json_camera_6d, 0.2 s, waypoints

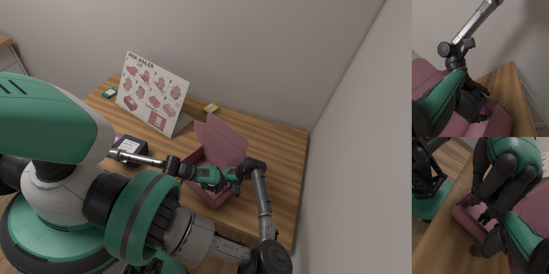R 94 224 1014, 10 75 65, -82 -30 48, 62, tips 15 8 124, 24 85 125, 6 85 125, -10 40 66, -22 39 59. L 56 206 939, 42 62 67, -91 26 33, 0, tips 21 -42 81, 20 -31 116, 6 -44 74, -10 -40 66, -22 -39 60. Base. Camera 937, 6 -67 -74
{"right": {"position": [0.094, 0.224, 1.014], "rotation": [-0.560, 0.583, -0.589, -0.822, -0.303, 0.483], "gripper": 0.062, "thumb": [0.015, 0.008, 0.124], "index": [0.024, 0.085, 0.125], "middle": [0.006, 0.085, 0.125], "ring": [-0.010, 0.040, 0.066], "little": [-0.022, 0.039, 0.059]}, "left": {"position": [0.056, 0.206, 0.939], "rotation": [-0.029, 0.743, -0.668, -0.907, 0.262, 0.330], "gripper": 0.000, "thumb": [0.021, -0.042, 0.081], "index": [0.020, -0.031, 0.116], "middle": [0.006, -0.044, 0.074], "ring": [-0.010, -0.040, 0.066], "little": [-0.022, -0.039, 0.060]}, "base": [0.000, 0.000, 0.000]}

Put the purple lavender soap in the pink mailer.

{"right": {"position": [0.094, 0.211, 0.998], "rotation": [-0.657, 0.526, -0.541, -0.748, -0.362, 0.556], "gripper": 0.062, "thumb": [0.015, 0.008, 0.124], "index": [0.024, 0.085, 0.125], "middle": [0.006, 0.085, 0.125], "ring": [-0.010, 0.040, 0.066], "little": [-0.021, 0.039, 0.059]}, "left": {"position": [0.035, 0.181, 0.934], "rotation": [-0.029, 0.744, -0.668, -0.908, 0.260, 0.329], "gripper": 0.000, "thumb": [0.021, -0.044, 0.081], "index": [0.018, -0.040, 0.121], "middle": [0.006, -0.044, 0.074], "ring": [-0.010, -0.040, 0.066], "little": [-0.022, -0.039, 0.059]}, "base": [0.000, 0.000, 0.000]}
